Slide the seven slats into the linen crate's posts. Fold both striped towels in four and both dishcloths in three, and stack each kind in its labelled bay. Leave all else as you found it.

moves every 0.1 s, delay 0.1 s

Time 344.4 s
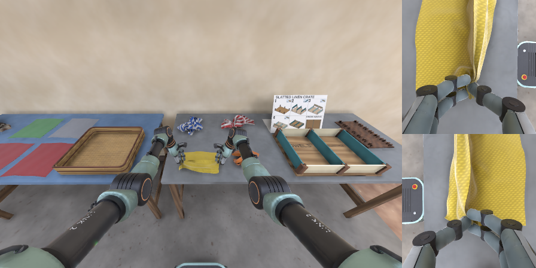C542 R527670375466594500499500600000t500495642i512505644m488505644e553605297 L471670376533595500500500400000t500506643i512494645m488493645e447602298 E500542

R500500490 L500500490 B509500500
R500500488 L500499488 B511500500
R500499486 L500499487 B513500500
R500499486 L500499486 B514500500
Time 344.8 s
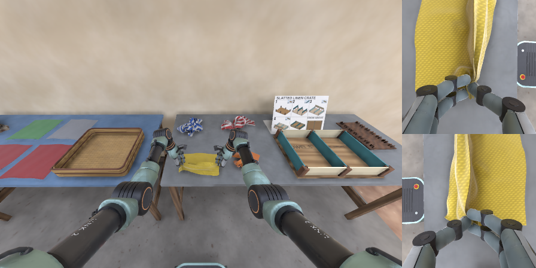C542 R527670371466594500499500600000t500495642i512505644m488505644e552610292 L471670372533595500500500400000t500506643i512494645m488493645e447608293 E500542

R500500485 L500500484 B515500500
R500500484 L500500484 B515500500
R500499482 L500499483 B516500500
R500499482 L500499482 B517500500
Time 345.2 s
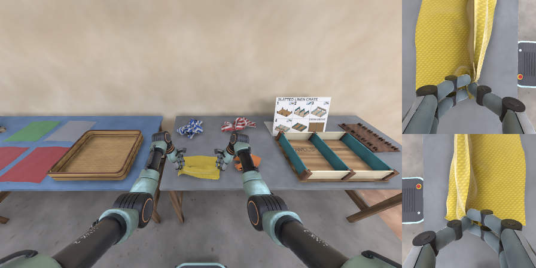C542 R527670364466594500499500600000t500495642i512505644m488505644e552616285 L471670366532595500500500400000t500506643i512494645m488493645e448615286 E500542

R500500484 L500500483 B517500500
R500500484 L500500484 B516500500
R500500484 L500500485 B515500500
R500499484 L500499484 B515500500
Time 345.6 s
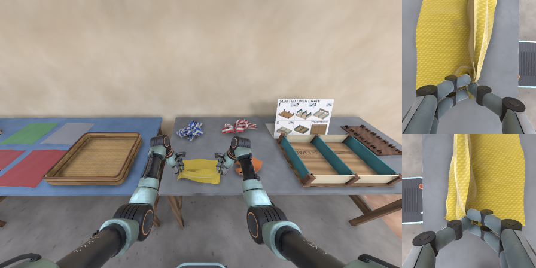C542 R527670357466594500499500600000t500495642i512505644m488505644e551621278 L471670359533595500500500400000t500506643i512494645m488493645e449620280 E500542

R500499486 L500499485 B513501500
R500500488 L500500487 B512501500
R499500488 L500500488 B511500500
R499499490 L500499491 B509500500
